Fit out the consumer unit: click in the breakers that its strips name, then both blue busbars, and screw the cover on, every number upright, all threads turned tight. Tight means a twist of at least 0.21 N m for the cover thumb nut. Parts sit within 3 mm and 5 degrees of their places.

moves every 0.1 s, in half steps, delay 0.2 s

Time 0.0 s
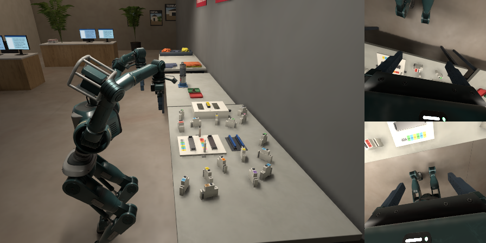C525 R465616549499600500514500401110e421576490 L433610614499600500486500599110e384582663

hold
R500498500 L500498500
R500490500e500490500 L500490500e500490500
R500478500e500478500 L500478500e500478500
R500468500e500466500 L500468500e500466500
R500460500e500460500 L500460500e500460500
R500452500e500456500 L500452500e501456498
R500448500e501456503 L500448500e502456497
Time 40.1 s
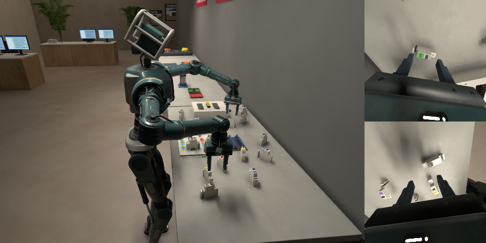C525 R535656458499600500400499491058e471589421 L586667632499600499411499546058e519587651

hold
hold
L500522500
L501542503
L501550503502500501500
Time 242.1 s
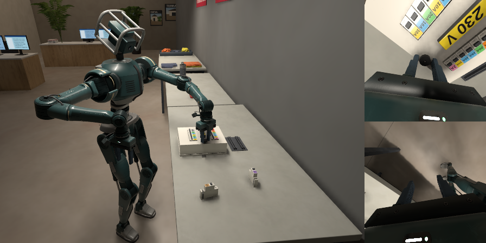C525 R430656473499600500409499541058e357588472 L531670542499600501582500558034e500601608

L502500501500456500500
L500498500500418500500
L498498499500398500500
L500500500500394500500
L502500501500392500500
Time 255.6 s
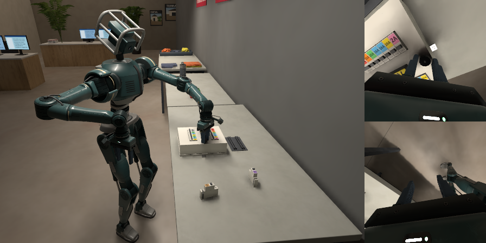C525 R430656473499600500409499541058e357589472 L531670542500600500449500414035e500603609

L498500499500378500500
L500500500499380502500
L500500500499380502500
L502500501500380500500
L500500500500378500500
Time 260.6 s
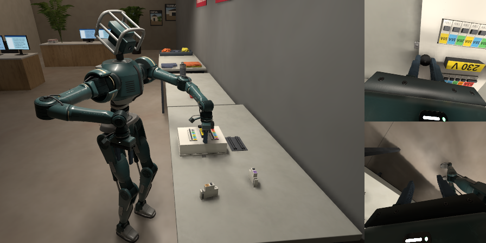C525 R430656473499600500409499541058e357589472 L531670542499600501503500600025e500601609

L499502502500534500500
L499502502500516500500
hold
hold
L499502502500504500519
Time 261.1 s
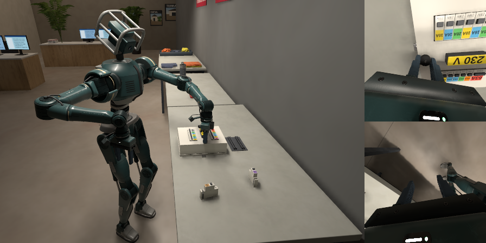C525 R430656473499600500409499541058e357589472 L531670542499600500521500598025e500601609

hold
hold
hold
hold
hold
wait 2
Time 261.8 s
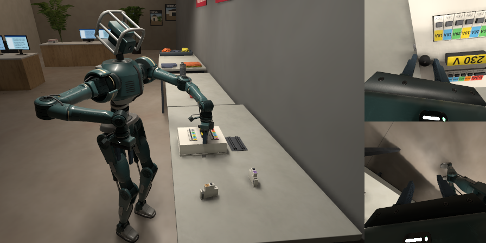C525 R430656473499600500409499541058e357589472 L531670542499600500523500597044e500601609

L500486500
L500462500
L494436506
L484416518
L467422538
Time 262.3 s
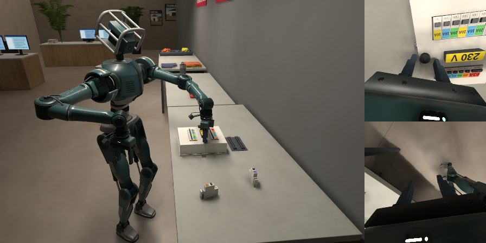C525 R430656473499600500409499541058e357589472 L530663543500600500523500597044e502597611

L446446561
L429470576
L422482584
L425486583
L431486577
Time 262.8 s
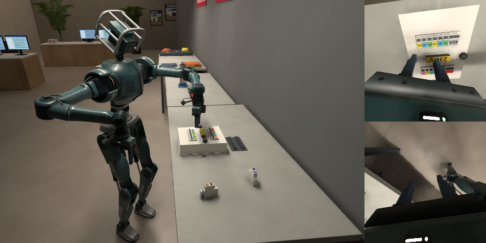C525 R430656473499600500409499541058e357589472 L516649559500600500523500597044e511590633

L441488565
L456494548
L472498530
hold
hold
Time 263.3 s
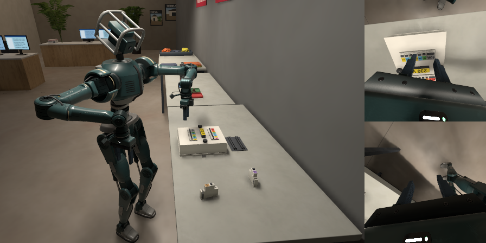C525 R430656473499600500409499541058e357589472 L502647574500600500523500597044e512589648

hold
L498500499
hold
L500500500
hold
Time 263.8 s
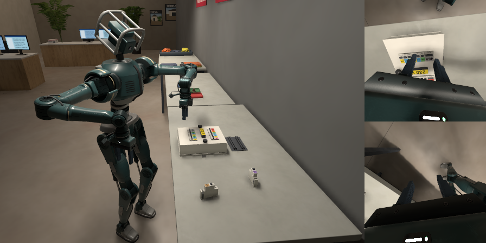C525 R430656473499600500409499541058e357589472 L502647574500600500523500597044e512589648

hold
hold
hold
hold
hold
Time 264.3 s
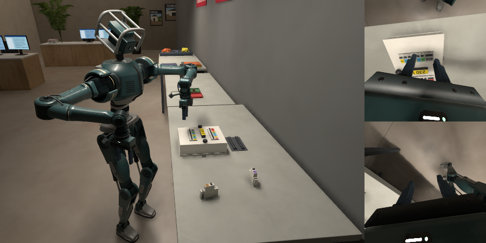C525 R430656473499600500409499541058e357589472 L502647574500600500523500597044e512589648

done
